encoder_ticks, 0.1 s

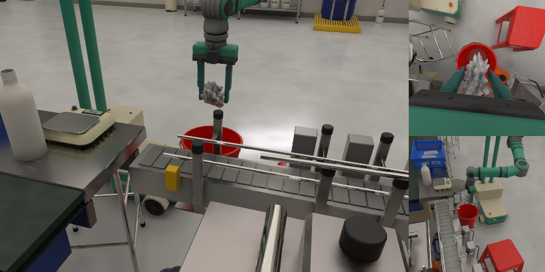R joints 14 83 94 92 97 86 163, 399 -519 329, -1 0 -100, 100 2 -1, 71. Camera 656 -1477 754, -25 83 -50, 96 29 1
2202,2993,3120,3095,3146,3027,3900,71

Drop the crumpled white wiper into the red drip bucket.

2211,2950,3151,3068,3194,2996,3919,62
